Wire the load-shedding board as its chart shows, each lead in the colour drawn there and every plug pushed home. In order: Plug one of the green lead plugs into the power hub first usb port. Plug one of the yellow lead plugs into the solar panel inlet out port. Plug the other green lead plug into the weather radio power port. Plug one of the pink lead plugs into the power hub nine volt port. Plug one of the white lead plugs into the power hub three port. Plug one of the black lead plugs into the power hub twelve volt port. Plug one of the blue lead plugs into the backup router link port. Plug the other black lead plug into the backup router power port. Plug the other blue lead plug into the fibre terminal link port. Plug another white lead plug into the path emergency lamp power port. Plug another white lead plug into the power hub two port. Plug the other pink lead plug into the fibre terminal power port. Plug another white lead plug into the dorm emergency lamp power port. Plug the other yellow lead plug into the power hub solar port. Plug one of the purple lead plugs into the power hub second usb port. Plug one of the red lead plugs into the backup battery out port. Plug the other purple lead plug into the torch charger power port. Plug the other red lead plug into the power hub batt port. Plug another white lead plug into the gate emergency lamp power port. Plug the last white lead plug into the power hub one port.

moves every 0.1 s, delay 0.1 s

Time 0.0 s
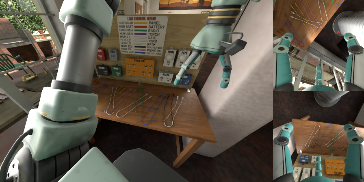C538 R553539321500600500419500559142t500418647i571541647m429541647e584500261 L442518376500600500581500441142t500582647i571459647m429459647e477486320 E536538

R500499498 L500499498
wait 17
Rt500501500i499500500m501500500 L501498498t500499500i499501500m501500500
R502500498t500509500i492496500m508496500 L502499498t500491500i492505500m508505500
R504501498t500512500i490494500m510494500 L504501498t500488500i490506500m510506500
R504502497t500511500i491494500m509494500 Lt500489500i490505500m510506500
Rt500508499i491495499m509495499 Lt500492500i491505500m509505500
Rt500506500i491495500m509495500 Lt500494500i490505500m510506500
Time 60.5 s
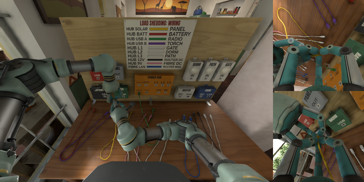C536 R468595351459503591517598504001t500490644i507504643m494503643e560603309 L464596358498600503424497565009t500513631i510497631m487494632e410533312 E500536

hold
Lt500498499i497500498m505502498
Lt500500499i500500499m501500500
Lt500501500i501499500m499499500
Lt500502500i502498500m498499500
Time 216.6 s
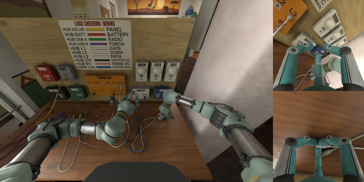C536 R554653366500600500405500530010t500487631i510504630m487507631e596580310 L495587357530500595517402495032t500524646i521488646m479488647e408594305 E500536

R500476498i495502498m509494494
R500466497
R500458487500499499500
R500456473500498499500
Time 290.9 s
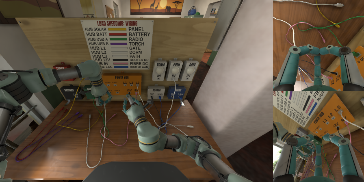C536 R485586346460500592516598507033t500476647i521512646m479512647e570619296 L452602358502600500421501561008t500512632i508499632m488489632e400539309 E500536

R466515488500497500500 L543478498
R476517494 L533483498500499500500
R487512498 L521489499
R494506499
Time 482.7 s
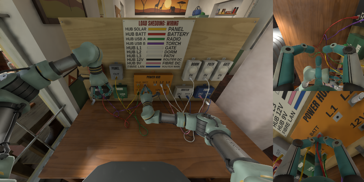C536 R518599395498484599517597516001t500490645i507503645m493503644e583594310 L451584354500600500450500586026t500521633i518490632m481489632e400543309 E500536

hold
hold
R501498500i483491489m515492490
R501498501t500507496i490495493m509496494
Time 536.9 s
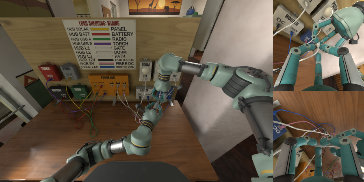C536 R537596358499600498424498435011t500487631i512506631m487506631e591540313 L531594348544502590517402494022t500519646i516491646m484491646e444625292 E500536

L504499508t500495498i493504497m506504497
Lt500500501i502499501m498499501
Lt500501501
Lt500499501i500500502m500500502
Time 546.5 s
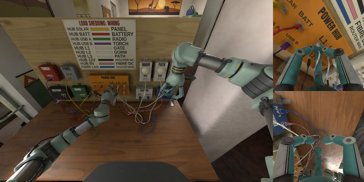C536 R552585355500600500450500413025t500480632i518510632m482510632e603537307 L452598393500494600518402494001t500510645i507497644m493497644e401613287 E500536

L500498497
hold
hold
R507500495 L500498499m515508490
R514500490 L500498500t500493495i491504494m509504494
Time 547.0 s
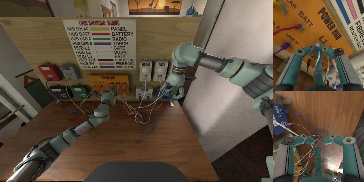C536 R552585354500600500450500413025t500480632i518510632m482510632e603536306 L452598393500494600518402494001t500510645i507497644m493497644e401613286 E500536

R523502485 Lt500505499i503497500m496497500
R529503482 L500498498t500513501i512492502m487492502
R532503481 L500494490t500514502i514491503m486491503
R532503481 L500488480m488493503
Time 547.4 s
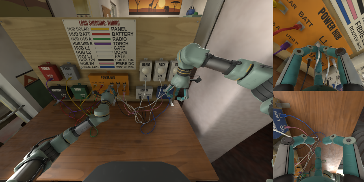C536 R558586351500600500450500413025t500480632i518510632m482510632e609538303 L452598393500494600518402494009t500514645i510494644m490494644e401613287 E500536

R527502483 L498479468500501500500i505497501m495497502
R520501486 L496473458499503500500t500501500
R511500491 L488474449498508500500
L482479444497514500500
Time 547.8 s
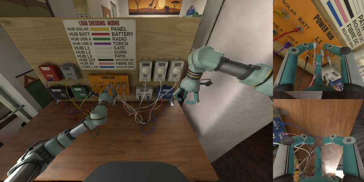C536 R568587345499600500450500413025t500480632i518510632m482510632e617539296 L451592384502494600518402494032t500524647i521488647m479488647e396612283 E500536

L476487444497518500500
R499499499 L476492447497519500500
L480495457497517500500
L485496467497513500500
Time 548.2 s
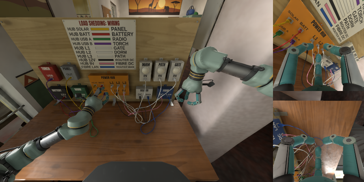C536 R569587344500600500450500413025t500480632i518510632m482510632e619540295 L445587366519497598517402494032t500524646i521488647m479488647e377601269 E500536

L492497481498508500500
hold
hold
L500499499500501500500
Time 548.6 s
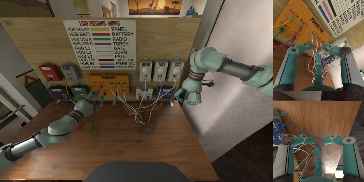C536 R569587345500600500450500413025t500480632i518510632m482510632e619540295 L442587358531500595516401495032t500524646i521488647m479488647e367592260 E500536

hold
hold
hold
hold
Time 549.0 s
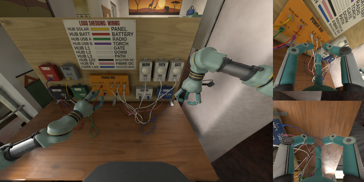C536 R569587345500600500450500413025t500480632i518510632m482510632e619540295 L442587357531500595516401495032t500524646i521488647m479488647e367591260 E500536

hold
hold
hold
hold
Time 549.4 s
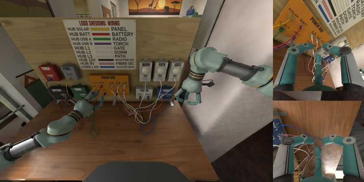C536 R569587345500600500450500413025t500480632i518510632m482510632e619540295 L442587357531500595516401495032t500524646i521488647m479488647e367591260 E500536

hold
hold
hold
hold
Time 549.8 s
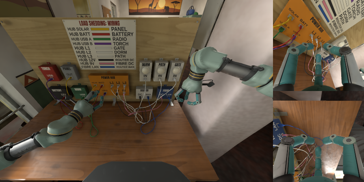C536 R569587345500600500450500413025t500480632i518510632m482510632e619540295 L442587357531500595516401495032t500524646i521488647m479488647e367591260 E500536

done
